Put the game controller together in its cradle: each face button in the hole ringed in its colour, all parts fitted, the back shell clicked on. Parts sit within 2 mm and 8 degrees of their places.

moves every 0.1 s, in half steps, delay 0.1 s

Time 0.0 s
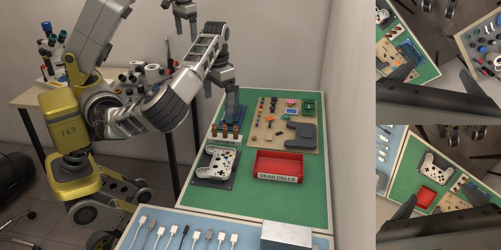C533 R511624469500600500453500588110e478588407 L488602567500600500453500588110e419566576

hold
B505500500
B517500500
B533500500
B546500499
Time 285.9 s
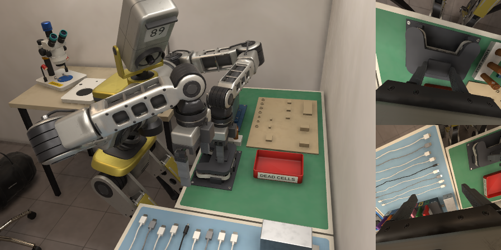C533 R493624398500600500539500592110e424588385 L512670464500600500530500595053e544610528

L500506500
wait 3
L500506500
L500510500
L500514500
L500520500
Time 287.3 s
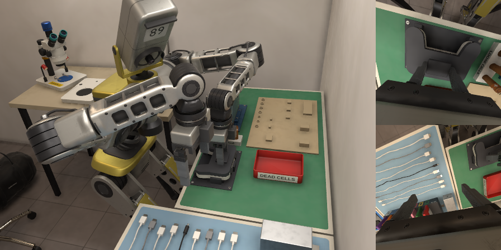C533 R492624398500600500539500592110e424588385 L512671464501600500530500595053e544611528

hold
L500532500
L500534500
L500536500
L500538500
hold
L500540500
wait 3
L500530500
L500520500
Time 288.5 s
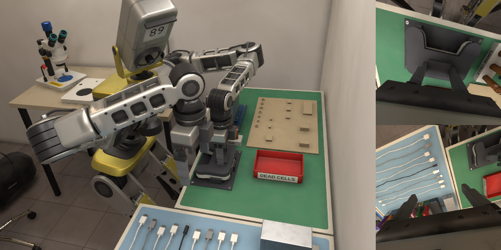C533 R492623398500600500539500592110e424588385 L512672464501600500530500595053e544611528

L500510500
L500502500501500502520
hold
L500502500
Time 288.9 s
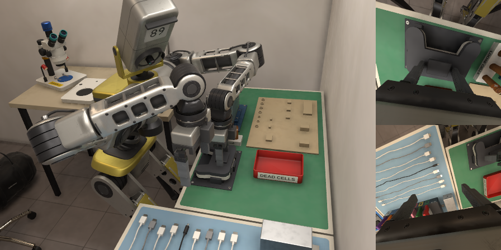C533 R493624398500600500539500592110e424588385 L512671464500600500530500595073e544611528

hold
L500500500
L500496500
L500486500
L500470500
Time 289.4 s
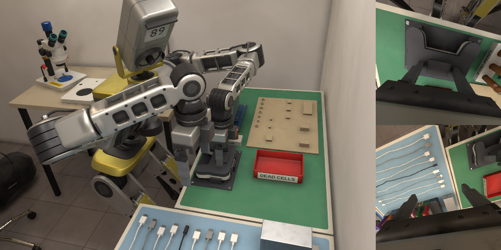C533 R493623398500600500539500592110e424588385 L512670464500600500530500595073e544611528

L500454500
L500434500e491458505
L500418500500500500537e489454505
L500416500e489458504
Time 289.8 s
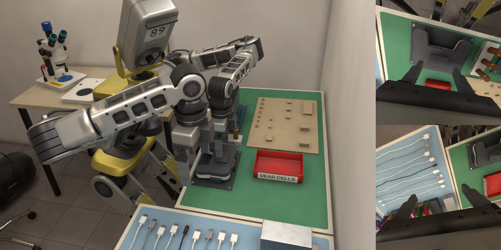C533 R493623398500600500539500592110e424588385 L512659464500600500530500595073e543606529

L500424500
L500442500
L500462500
hold
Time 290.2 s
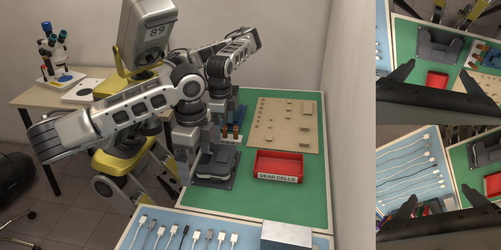C533 R492624398500600500539500592110e424588385 L512645464500600500530500595110e541598529

L499502498
hold
L500504500
hold
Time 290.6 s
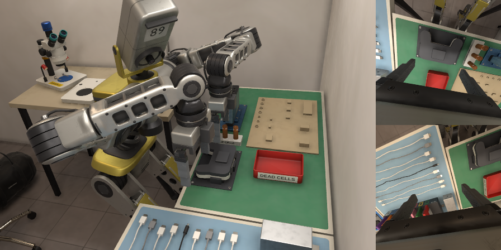C533 R493624398500600500539500592110e424588385 L512644463500600500530500595110e541597529

hold
hold
hold
hold
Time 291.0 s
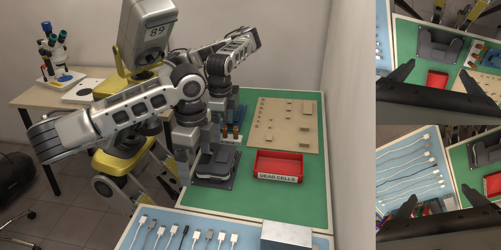C533 R493624398500600500539500592110e424588385 L512644464500600500530500595110e541597529

hold
hold
hold
hold
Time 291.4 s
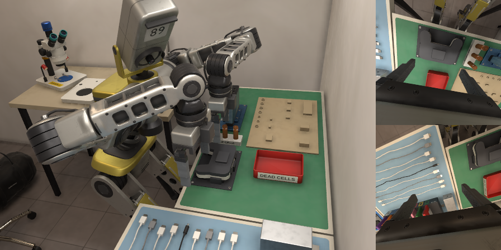C533 R493624398500600500539500592110e424588385 L512644464500600500530500595110e541597529

done
